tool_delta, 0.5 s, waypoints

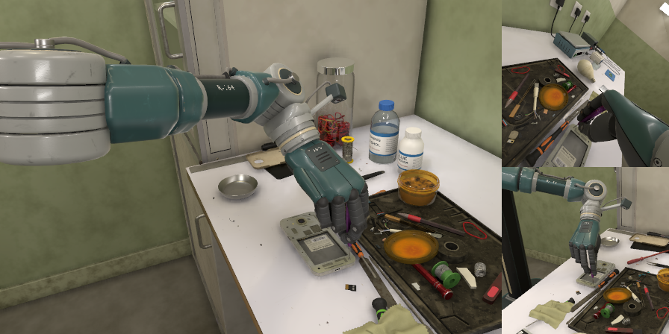R 107 389 489, 12 99 -8, 53 -13 -84, 0, tips 15 41 124, 24 56 126, 6 53 125, -10 41 62, -21 40 56. Camera 447, -4 49 87, 100 8 0

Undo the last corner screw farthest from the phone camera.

R495502503505510416501t501504499i499496498m500501501r500500500l500500500
